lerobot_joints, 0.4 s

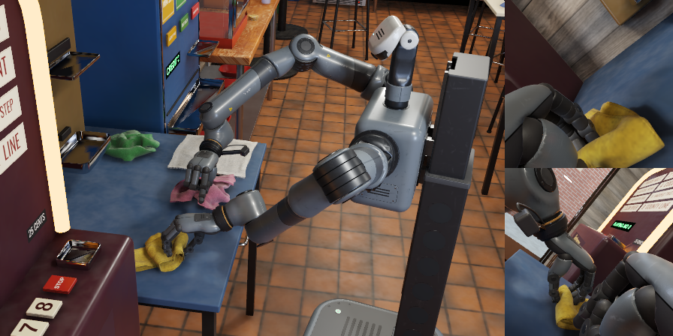R joints 114 19 -113 72 -138 -32 -108, 498 257 841, -2 53 -85, -5 85 53, 0, tips 24 43 81, 23 47 124, 6 44 75, -13 40 67. L joints 18 117 -60 136 -9 -52 129, 487 415 786, 39 20 -90, -82 -38 -44, 24, tips 17 -25 123, 25 -65 125, 6 -65 125, -14 -64 121. Torso joints 473. Base. Camera -99 1521 1705, 29 -83 -48, -94 -35 3
{"right_j1.pos": 114.0, "right_j2.pos": 19.4, "right_j3.pos": -113.1, "right_j4.pos": 72.1, "right_j5.pos": -137.6, "right_j6.pos": -31.6, "right_j7.pos": -107.7, "right_grip.pos": 0, "right_thumb_x.pos": 23.7, "right_thumb_y.pos": 43.4, "right_thumb_z.pos": 80.7, "right_index_x.pos": 23.5, "right_index_y.pos": 46.9, "right_index_z.pos": 123.7, "right_middle_x.pos": 5.6, "right_middle_y.pos": 44.1, "right_middle_z.pos": 75.3, "right_ring_x.pos": -13.1, "right_ring_y.pos": 40.4, "right_ring_z.pos": 66.8, "left_j1.pos": 17.5, "left_j2.pos": 116.9, "left_j3.pos": -60.5, "left_j4.pos": 135.8, "left_j5.pos": -9.3, "left_j6.pos": -52.2, "left_j7.pos": 129.2, "left_grip.pos": 25, "left_thumb_x.pos": 16.9, "left_thumb_y.pos": -24.8, "left_thumb_z.pos": 123.2, "left_index_x.pos": 25.1, "left_index_y.pos": -64.8, "left_index_z.pos": 124.7, "left_middle_x.pos": 5.6, "left_middle_y.pos": -65.1, "left_middle_z.pos": 124.7, "left_ring_x.pos": -14.1, "left_ring_y.pos": -64.1, "left_ring_z.pos": 121.0, "t1.pos": 472.8, "forward.pos": 0.0, "left.pos": 0.0, "turn_left.pos": 0.0}

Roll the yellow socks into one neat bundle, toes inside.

{"right_j1.pos": 114.0, "right_j2.pos": 19.3, "right_j3.pos": -113.2, "right_j4.pos": 72.0, "right_j5.pos": -137.6, "right_j6.pos": -31.6, "right_j7.pos": -107.6, "right_grip.pos": 0, "right_thumb_x.pos": 23.8, "right_thumb_y.pos": 43.8, "right_thumb_z.pos": 80.1, "right_index_x.pos": 23.5, "right_index_y.pos": 45.8, "right_index_z.pos": 123.9, "right_middle_x.pos": 5.6, "right_middle_y.pos": 44.1, "right_middle_z.pos": 75.2, "right_ring_x.pos": -13.0, "right_ring_y.pos": 40.6, "right_ring_z.pos": 66.7, "left_j1.pos": 17.4, "left_j2.pos": 115.7, "left_j3.pos": -60.5, "left_j4.pos": 135.1, "left_j5.pos": -10.4, "left_j6.pos": -53.3, "left_j7.pos": 129.0, "left_grip.pos": 12, "left_thumb_x.pos": 17.0, "left_thumb_y.pos": -29.9, "left_thumb_z.pos": 123.2, "left_index_x.pos": 23.9, "left_index_y.pos": -57.0, "left_index_z.pos": 124.8, "left_middle_x.pos": 5.6, "left_middle_y.pos": -57.3, "left_middle_z.pos": 124.8, "left_ring_x.pos": -13.8, "left_ring_y.pos": -56.2, "left_ring_z.pos": 121.1, "t1.pos": 472.8, "forward.pos": 0.0, "left.pos": 0.0, "turn_left.pos": 0.0}
